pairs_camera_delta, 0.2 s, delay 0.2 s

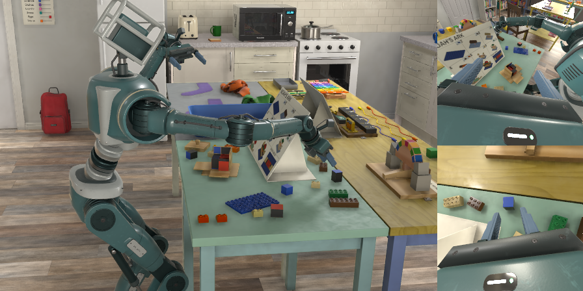R 404 56 2022, 55 63 55, 49 30 -82, 42. L -113 -339 2281, 54 59 -60, -83 26 -49, 110. Base. Camera 797, 1 -95 -32

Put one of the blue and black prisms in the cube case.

R: position x=+10 y=+13 z=+11 rotation rx=+0.0 ry=-0.2 rz=-0.1 grip=+11 | L: position x=+0 y=+0 z=+0 | base forward=+0 left=+0 turn_left=+0.0
